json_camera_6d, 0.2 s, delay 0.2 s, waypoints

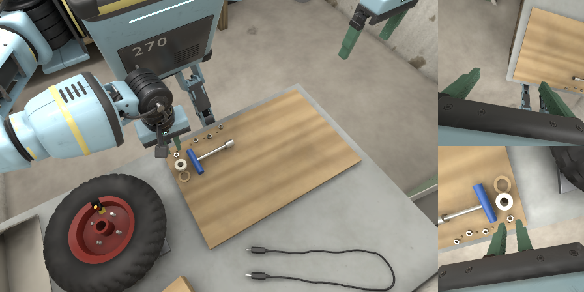R -121 3 643, 5 48 88, -91 37 -15, 18. L 320 -226 543, 3 49 87, -87 44 -21, 110. Base. Camera 620, -3 -49 -87
{"right": {"position": [-0.121, 0.003, 0.643], "rotation": [0.400, 0.793, -0.459, -0.915, 0.373, -0.153], "gripper": 0.018}, "left": {"position": [0.320, -0.226, 0.543], "rotation": [0.485, 0.755, -0.442, -0.874, 0.438, -0.211], "gripper": 0.110}, "base": [0.000, 0.000, 0.000]}

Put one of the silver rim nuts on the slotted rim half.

{"right": {"position": [-0.120, 0.015, 0.665], "rotation": [0.075, 0.874, -0.481, -0.996, 0.089, 0.007], "gripper": 0.018}, "left": {"position": [0.321, -0.224, 0.543], "rotation": [0.485, 0.755, -0.440, -0.874, 0.439, -0.211], "gripper": 0.110}, "base": [-0.001, 0.000, 0.000]}
